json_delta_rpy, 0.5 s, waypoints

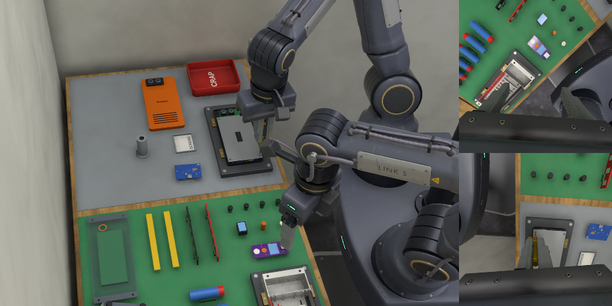R 355 -97 93, 0 0 -100, 95 31 0, 7. L 311 180 156, 0 0 -100, -68 -73 0, 88. Base. Camera 512 827 1069, -7 -67 -74, -100 5 4

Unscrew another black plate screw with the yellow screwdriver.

{"right": {"position": {"x": 0.3, "y": -0.9, "z": -0.5}, "rotation": {"roll": -0.1, "pitch": 0.0, "yaw": -69.2}, "grip": 0.04}, "left": {"position": {"x": 0.1, "y": -0.1, "z": -0.2}}}
